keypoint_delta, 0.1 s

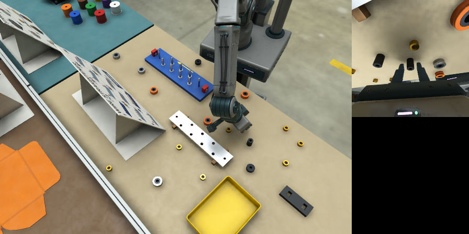R 219 853 528, 44 86 25, -51 1 86, 34. Base. Camera 883, -4 83 55, 100 4 0

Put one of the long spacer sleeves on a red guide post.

R500501499483499530517499472 B500500500
